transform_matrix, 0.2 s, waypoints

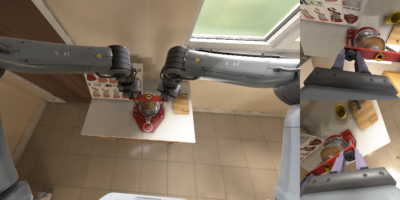R 483 -66 261, 0 0 -100, -40 -92 0, 31. L 482 125 262, 0 0 -100, -6 -100 0, 31. Base. Head 4 66. Camera 220 4 802, 41 3 -91, 7 -100 0
right matrix: 0.917 -0.399 0.002 0.483 -0.399 -0.917 0.003 -0.066 0.000 -0.003 -1.000 0.261; gripper: 0.031
left matrix: 0.998 -0.055 -0.001 0.482 -0.055 -0.998 -0.002 0.125 -0.001 0.002 -1.000 0.262; gripper: 0.031
base: 0.000 0.000 0.000
head: 0.070 1.151

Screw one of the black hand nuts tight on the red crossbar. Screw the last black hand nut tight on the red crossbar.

right matrix: 0.650 -0.760 -0.001 0.482 -0.760 -0.650 0.002 -0.066 -0.003 0.000 -1.000 0.260; gripper: 0.000
left matrix: 0.871 -0.491 -0.001 0.482 -0.491 -0.871 -0.001 0.125 -0.001 0.002 -1.000 0.261; gripper: 0.000
